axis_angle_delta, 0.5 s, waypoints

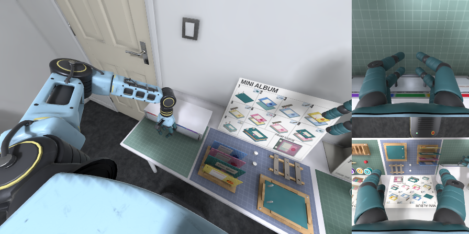R 356 -220 1232, 0 0 -100, 0 100 0, 112, tips 19 -66 131, 19 66 131, -19 66 131, -19 -66 131. L 401 238 832, -18 0 -98, 1 100 0, 22, tips 19 19 131, 19 -19 131, -19 -19 131, -19 19 131. Base. Head 27 52. Camera 120 34 1403, 55 28 -79, 45 -89 0

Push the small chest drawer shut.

right position: 0.1 0.0 0.0; index: 0.0 0.0 0.0; middle: 0.0 0.0 0.0; ring: 0.0 0.0 0.0
left position: -2.0 0.0 1.2; rotation: -0.14 -0.99 -0.02 0.5; gripper: 2.9; thumb: -0.1 0.7 0.0; index: 0.0 -0.6 0.0; middle: 0.0 -0.7 0.0; ring: 0.0 0.7 0.0
base: 0.0 0.0 0.0
head: 0.0 -0.7
